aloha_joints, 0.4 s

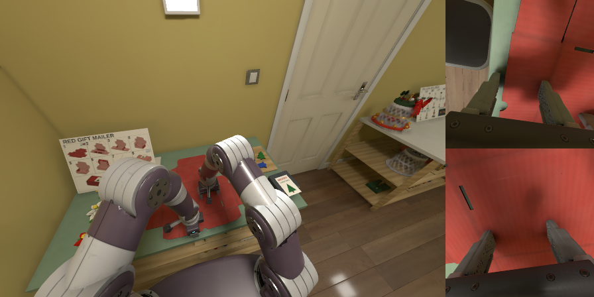R joints -20 33 21 97 -7 21 24, 463 -53 16, 14 0 -99, -5 100 0, 79. L joints -33 14 33 120 -26 8 -29, 314 40 18, 11 0 -99, 99 5 11, 60. Torso joints 577. Base. Camera 20 -21 721, 73 -18 -66, -23 -97 0
[-0.575, 0.252, 0.577, 2.088, -0.447, 0.145, -0.505, 0.64, -0.350, 0.579, 0.366, 1.697, -0.126, 0.369, 0.418, 0.84, 0.577, 0.000, 0.000, 0.000]

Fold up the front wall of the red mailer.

[-0.564, 0.263, 0.562, 2.093, -0.437, 0.144, -0.526, 0.64, -0.358, 0.602, 0.376, 1.682, -0.175, 0.359, 0.474, 0.85, 0.576, 0.000, 0.000, 0.000]
